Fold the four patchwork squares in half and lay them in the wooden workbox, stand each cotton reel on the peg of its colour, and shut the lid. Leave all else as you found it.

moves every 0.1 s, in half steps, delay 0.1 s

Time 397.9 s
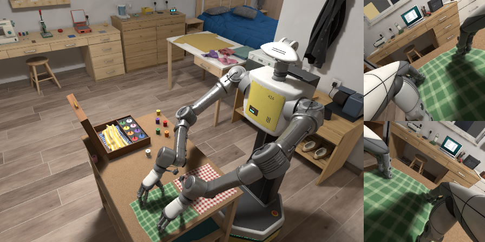C536 R468758440506599492419500441104t509491633i525611635m506611636r489612631e510706546 L490758410494599508580500560102t509509633i525393637m507389635r489388631e582654405

R501506503499500502500m499505499 L502506501499500502500
hold
R501504503500500500500
Rm500501500 Lm500502500
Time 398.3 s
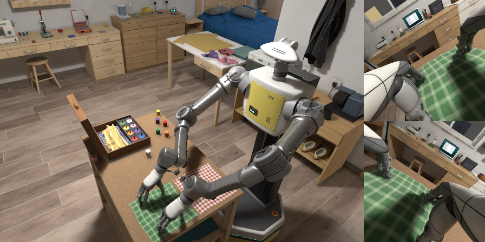C536 R468759441504599490419498441104t509490633i525611635m505616635r489612631e510708547 L490759410492599507580502560104t509510633i525393637m506384635r489388631e583655404

Rm500499500 Lm500504500
Rm501498500
Rm501497500 Lm500505500
Rm501496501
Rm501496501 Lm500505501
Rt501505501i500499500m500495501r500498500 Lt501495501i500497499r500504500
R502506501t501508501i500496500m500493500r500495500 Lt501493501i500499499m500507501r500506500
Ri500496500 L503506502i500499499m500506500r500506500
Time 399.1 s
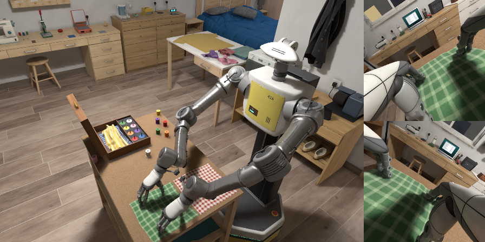C536 R467759441504599490419498441104t509490633i525611635m506615635r489612631e510708547 L490759410492599507580502560104t509510633i525393637m507387635r489388631e583655404

Rt501508501i500495500r500495500 Lt501493501r500506500
Rt500503501i500495500m500493501r500495500 L502506501501500503500t501493501m500506500r500506500
R502506501497500501500i500495500m500493501r500495500 Lt501492501m500506501r500506500
Ri500496500r500495500 L502508501i501491498m500507501r500506500
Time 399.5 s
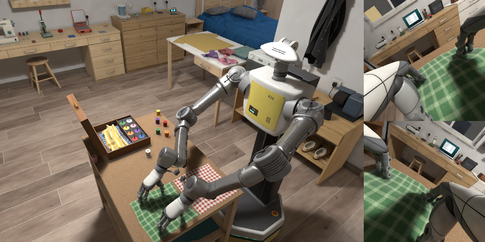C536 R468759441504599490419498441099t509492633i525604636m507612634r489605631e510708547 L490759410492599507580503560098t509508633i524397637m507390635r489397631e584655404

Ri500496500m500494501r500495500 Lt501491501r500506500
R502506501i500496500m500494500r500495500 L502506501499500502500t501496501r500506500
R502506501i500496500r500495500 Li500496499r500506500
R502504501499500502500i500496500r500495500 L502508501m500505500r500506500
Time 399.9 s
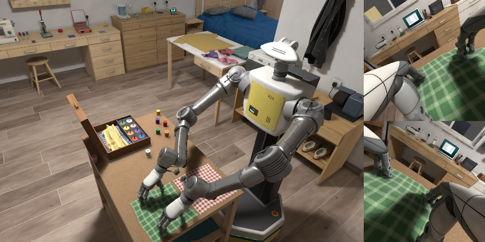C536 R468759441504599489419497441095t509492633i525598636m507607635r489598631e510708547 L490759410491599507580503560099t509506633i525390636m507393635r489405631e584655403

Ri500496500m500494501r500495500 L503508502499498502500m500505500r500505500
Ri500496500m500494501r500495500 L503506502m500505500r500505500
Ri500496500m500495500r500495500 Lm500506500r500505500
R503506502499502502500i500495500r500495500 Lr500505500
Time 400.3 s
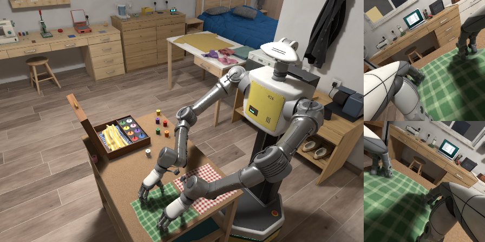C536 R467759441504599489419497441090t509492633i525593636m507603635r489592631e510708547 L490759410491599507580503560098t509507633i525388635m507396635r489411631e584655403

Ri500495500m500495500r500495500 L503506502498500503500m500505500r500505500
R503506502499500502500i500495500m500495500r500495500 Lm500506500r500505500
R502506501i500495500m500495500r500495500 L502508501m500505500r500504500
Ri500495500m500495500r500495500 Lm500505500r500504500
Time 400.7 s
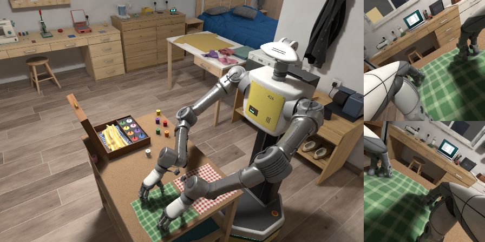C536 R468759441503599489419496442084t509492633i525587636m507598635r489586631e511708547 L490759410491599506580504560095t509506633i525388635m507402635r489418631e584656403

Ri500495500m500495500r500495500 Lm500505500r500504500
Ri500495500m500495500r500495500 L502506501498500503500m500505500r500504500
R502508501496500502500i500495500m500495500r500495500 Lm500505500r500504500
Ri500494500m500495500r500495500 Lm500505500r500504500
